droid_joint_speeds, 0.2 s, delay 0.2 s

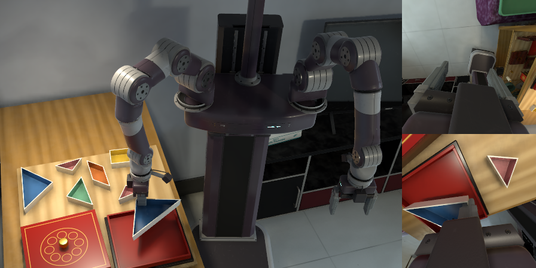R joints 41 45 37 109 3 -12 46, 250 -358 101, -1 -1 -100, -100 1 1, 3. L joints 14 27 24 103 0 26 -14, 418 276 261, 0 0 -100, 0 -100 0, 94. Torso joints 875. Base. Camera 1481 -241 1485, -75 4 -66, 2 100 4

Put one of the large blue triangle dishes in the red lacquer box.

[-0.45, 0.15, -0.17, -0.23, -0.20, 0.19, 1.38, 1.00, 0.00, 0.00, 0.00, 0.00, 0.00, 0.00, 0.00, 0.00, 0.000, 0.000, 0.000, 0.00]
